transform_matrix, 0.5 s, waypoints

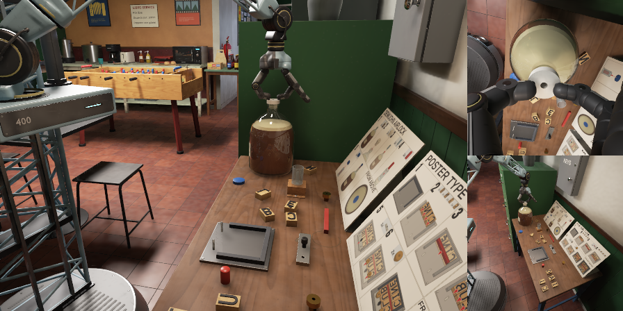R 549 640 281, 0 0 -100, 91 42 0, 22, tips 0 -24 155, 30 119 162, 0 21 157, -30 119 162. Camera 983 -486 505, -44 82 -35, 88 47 0
matrix: -0.421 0.907 -0.001 0.549 0.907 0.421 0.004 0.640 0.004 0.000 -1.000 0.281; gripper: 0.022; thumb: 0.000 -0.024 0.155; index: 0.030 0.119 0.162; middle: 0.000 0.021 0.157; ring: -0.030 0.119 0.162

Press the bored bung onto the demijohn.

matrix: -0.399 0.917 -0.006 0.576 0.917 0.399 -0.004 0.615 -0.001 -0.007 -1.000 0.297; gripper: 0.047; thumb: 0.000 -0.036 0.159; index: 0.030 0.125 0.157; middle: 0.000 0.034 0.160; ring: -0.030 0.125 0.156
